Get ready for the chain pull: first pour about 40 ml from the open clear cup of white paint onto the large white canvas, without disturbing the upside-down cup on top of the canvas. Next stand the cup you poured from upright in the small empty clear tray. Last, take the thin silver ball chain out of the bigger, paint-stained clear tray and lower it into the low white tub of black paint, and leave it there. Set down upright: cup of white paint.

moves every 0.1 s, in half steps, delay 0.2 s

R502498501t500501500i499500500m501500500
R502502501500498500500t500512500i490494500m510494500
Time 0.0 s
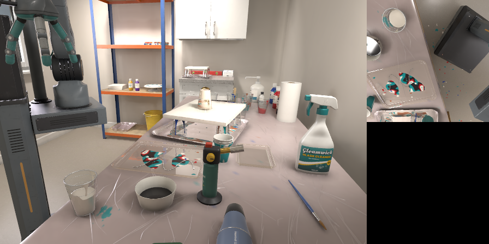C517 R414506398500600500446500584142t500418647i571541647m429541647e387432471

R503506500497494500500
R507516498496486499500t500510499i491495499m509495499
R511526493491476498500t500506499i492495499m508495499
R516538490488466495500t500505500i496498500m504498500
R519548487487460494500t500505500i496498500m504498500
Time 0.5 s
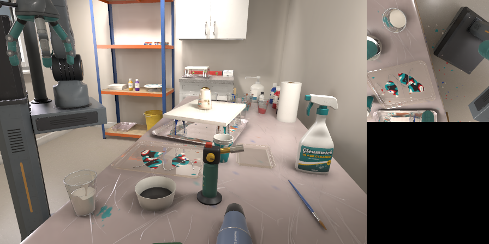C517 R414508397500600499443501582120t500432647i559534647m441534647e387432471

R520552486484454494500t500502502i490494501m510494501
R521556484484452494500t500501500i498499500m502499500
R521556484484452494500i497498500m503498500
R521558484484452494500t500502499i503502499m497502499
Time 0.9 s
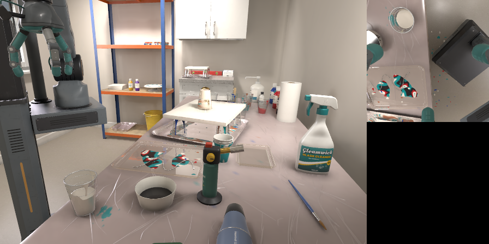C517 R417515395504600493427508568104t500436647i551529647m449529647e388432471

R521558484484450494500
R521558484482450493500
R521558484482450493500
R520558483482450493500i501500500
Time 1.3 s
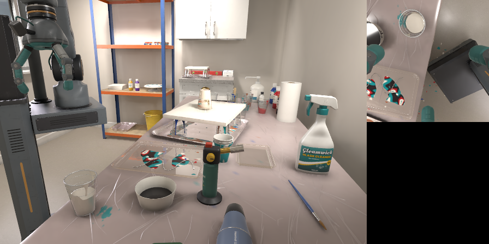C517 R420524392510599487412515545106t500438647i553531646m447531646e388433469

R520558483483450496500
R520558483483452496500
R520558483484452494500
R520558483482452493500
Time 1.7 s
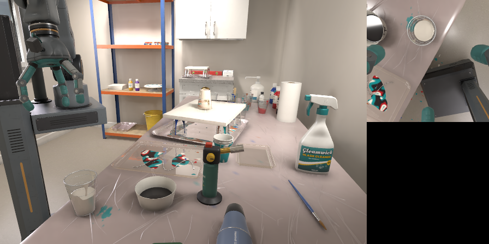C517 R424533389517597481404521519107t500438646i554531646m447531646e389435465

R520558483482450493500
R520558483482450493500
R521558481484450494500
R521558481484450494500
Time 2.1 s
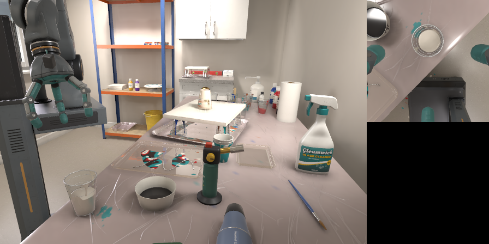C517 R427542386526594479403524491107t500438646i554531646m447531646e390439460

R521558481484450494500
R520558483482450493500
R520556483484454494500
R519550484484458494500
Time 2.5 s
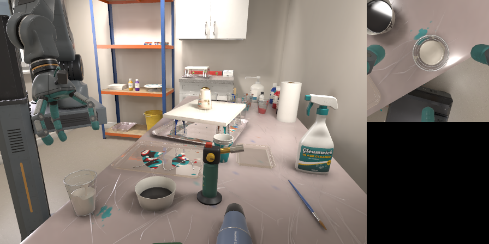C517 R431552383534592479410525464107t500438646i554531646m447531646e391444453

R516540487487464497500
R511530491490472497500
R507518495
hold
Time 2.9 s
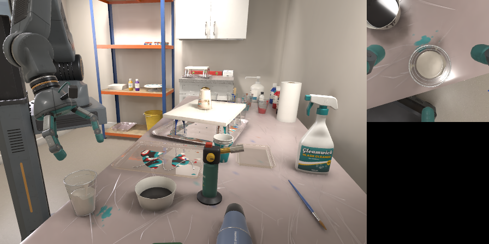C517 R434559380541589480421524443107t500438646i554531646m447531646e391449447

R502502501498496499500
hold
hold
hold
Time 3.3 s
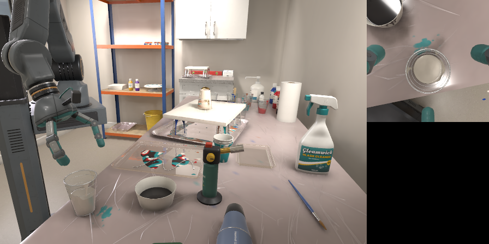C517 R434561380543588481425524439107t500438646i554531646m447531646e391451446

hold
hold
hold
R502496504
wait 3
R500500503t500501500i498499500m501499500
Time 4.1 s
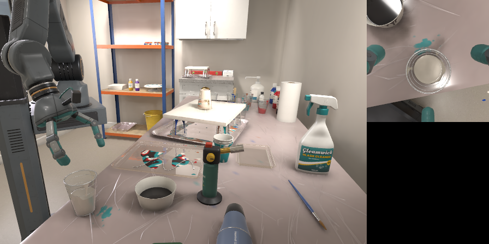C517 R434561380543588481425524438107t500438646i554531646m447531646e391450446

R497506503
R493518505
R492538504t500501500
R493560502
R501582498
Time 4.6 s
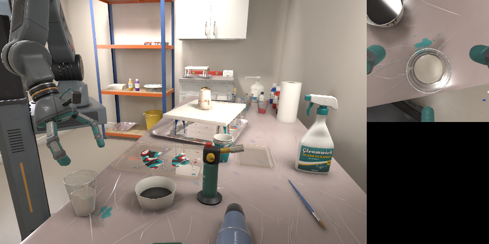C517 R434563380543588481425524438105t500439646i552530646m447530646e391451445

R507594498t500504500i495497500m505497500
R511590496
R510580498t500504500i495497500m505497500
R506558500i496498500m504498500
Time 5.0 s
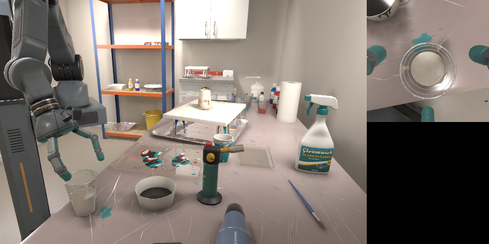C517 R434575380543588482425524438099t500442646i550528646m450529646e393459438

R502538501t500502500
R502520501t500502500
Rt500499500
Rt500503500i495497500m506497500
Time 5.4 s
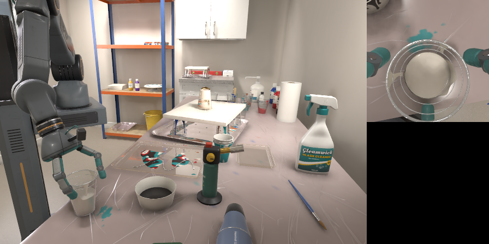C517 R435584379543588481425524438090t500445646i545526646m454526646e395465435

Rt500504500m505497500
Rt500505500i495497500m505497500
Rt500505500i495498500m504497500
Rt500505500i496498500m504497500
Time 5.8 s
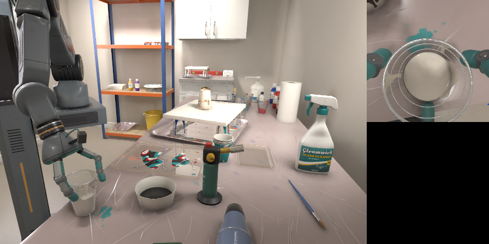C517 R435585379543588481425524438082t500448646i541524646m459524646e395465435

Rt500505500i496498500m504498500
Rt500505500i496497500m504498500
Rt500505500i496498500m504498500
Rt500505500i500500501m500500501
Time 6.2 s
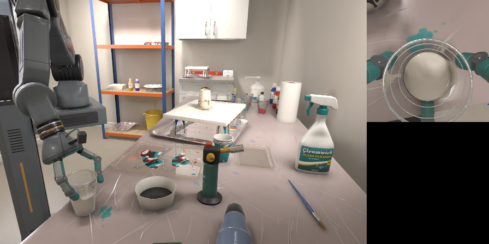C517 R435585379543588481425524438071t500454646i537521646m463521646e395465435

Rt500501500i498499500m502499500
Rt500504500i493496499m507496499
Rt500507499i488493497m512493497
Rt500509498i488493497m512493497
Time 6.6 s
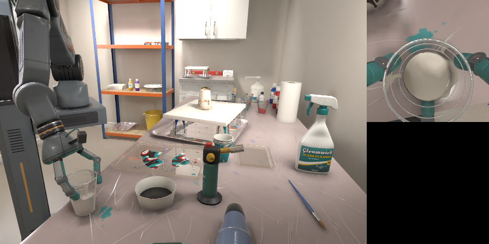C517 R435585379543588481425524438067t500457647i535521647m464521647e395465435

hold
hold
R503488505t500506499
R508474512
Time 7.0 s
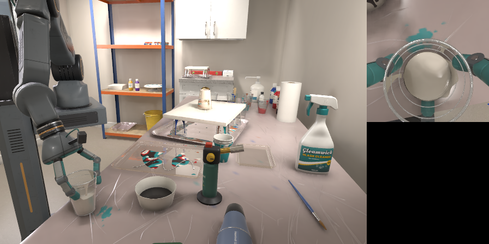C517 R435585379543588481425524438064t500459646i534520646m465520646e395465435

R519452524500496500500
R530434539500492500500
R546420557500484500500
R557416575500476500500
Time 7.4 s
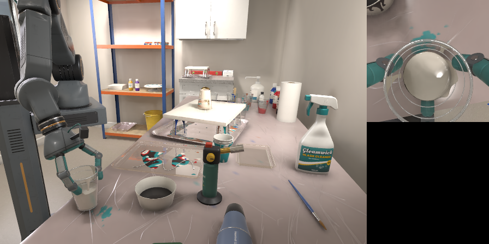C517 R437580382543588482426524437064t500459646i534520646m465520646e395461438

R570420591500470500500m512495497
R578428600500466500500
R584438605500462500500
R585446609500460500500
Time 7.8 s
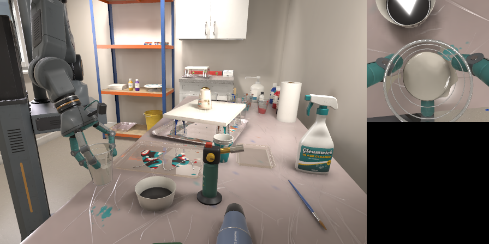C517 R447568394545588488435523428063t500459646i534519646m465520646e399451448

R587452611500458500500
R588458612500458500500
R590462613500458500500i488495497
R592466615501460498500
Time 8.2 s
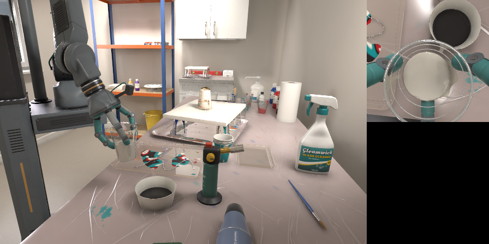C517 R460560411547588497452523415063t500459646i534519646m466520646e404445458

R592468615500460497500
R592470615498460496500
R590472616494458492500
R590476616491458489500
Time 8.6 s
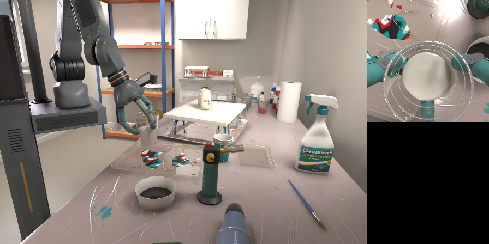C517 R474555429547588507471522407063t500460646i534519646m465520646e411442466

R590478616487458484500
R590480616486460480500
R589482618484460476500
R589484618485460474500
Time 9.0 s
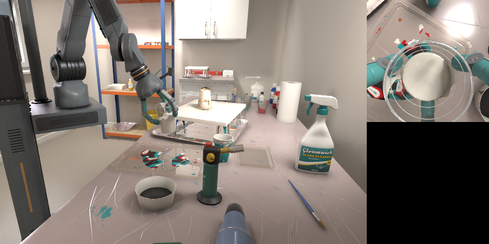C517 R488552447550585512494518402063t500460646i534519646m465520646e416441474

R590484616485460471500
R589486615488460471500i488496497m512496497
R590488616488460471500
R590490616489460470500t500509498i488493497m513493497
